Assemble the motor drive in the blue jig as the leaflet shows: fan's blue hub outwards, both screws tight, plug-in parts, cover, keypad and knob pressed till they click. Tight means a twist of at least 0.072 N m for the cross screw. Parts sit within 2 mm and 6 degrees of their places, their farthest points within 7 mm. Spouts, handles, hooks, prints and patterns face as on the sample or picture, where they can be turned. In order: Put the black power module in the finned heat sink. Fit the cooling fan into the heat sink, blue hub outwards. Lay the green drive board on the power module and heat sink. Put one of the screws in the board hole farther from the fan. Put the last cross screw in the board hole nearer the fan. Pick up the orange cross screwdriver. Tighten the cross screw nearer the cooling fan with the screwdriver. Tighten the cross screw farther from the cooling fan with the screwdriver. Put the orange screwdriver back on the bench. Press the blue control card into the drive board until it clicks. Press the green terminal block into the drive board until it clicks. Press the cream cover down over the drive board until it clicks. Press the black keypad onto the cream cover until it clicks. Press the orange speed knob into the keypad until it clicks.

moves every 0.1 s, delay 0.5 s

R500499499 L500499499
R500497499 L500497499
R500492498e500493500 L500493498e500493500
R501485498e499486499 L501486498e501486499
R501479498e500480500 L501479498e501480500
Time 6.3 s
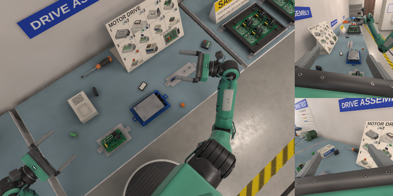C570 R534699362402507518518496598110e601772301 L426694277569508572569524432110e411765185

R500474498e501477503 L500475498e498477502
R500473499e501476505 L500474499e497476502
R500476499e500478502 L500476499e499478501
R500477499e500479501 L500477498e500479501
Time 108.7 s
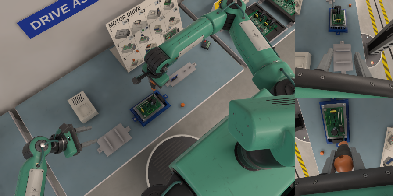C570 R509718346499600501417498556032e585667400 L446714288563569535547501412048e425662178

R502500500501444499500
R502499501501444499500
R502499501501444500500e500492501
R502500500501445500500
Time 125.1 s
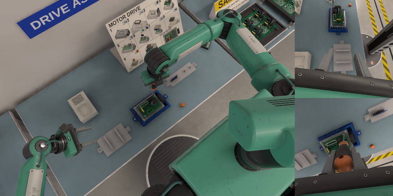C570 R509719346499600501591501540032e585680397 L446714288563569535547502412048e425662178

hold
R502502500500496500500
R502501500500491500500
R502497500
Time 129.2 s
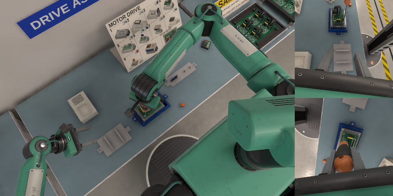C570 R499716319500600500401500516032e559663389 L446714288563569535547501412048e425662178

R501500499500445500500
R502499500500446500500
R502499500500446500500
R502499500500445500500
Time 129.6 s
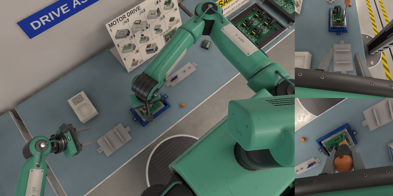C570 R499715319499600500415500448032e559661390 L446714288563569535547501412048e425662178

R502499500500445500500
R501499500500449500500
R501499500500468500500
hold
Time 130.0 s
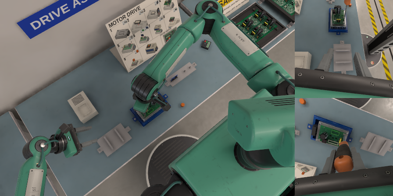C570 R499716319500600500480500402032e559660390 L446714288563569535547501412048e425662178

hold
hold
R503501500500500501500
R504503500500500502500
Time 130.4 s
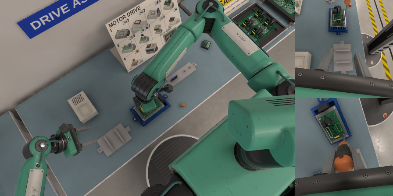C570 R499716319500600500553500415032e559659390 L446714288563569535547501412048e425662178

R503506500
R502507500
hold
R502502500500500500500
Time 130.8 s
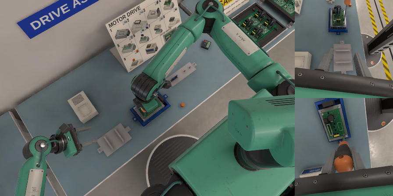C570 R499716319500600500556500417032e559659390 L446714288563569535547501412048e425662178

hold
hold
R501502500500522500500
R501502499499545500500
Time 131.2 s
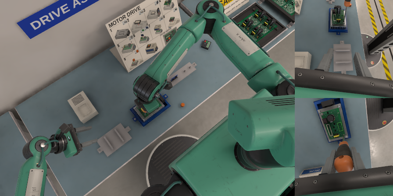C570 R499718319498600500556501417032e560660390 L446714288563569535547501412048e425662178

R501502499499555500500
R501502499499556500500
R501502499499556500500
R500502499499556500500
R500502499499555500500
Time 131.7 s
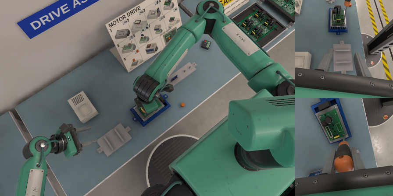C570 R499718319498600500527500404032e560661390 L446714288563569535547501412048e425662178

R500502499499555500500
R500502500499556500500
R500502500499556501500
R500502500499556501500
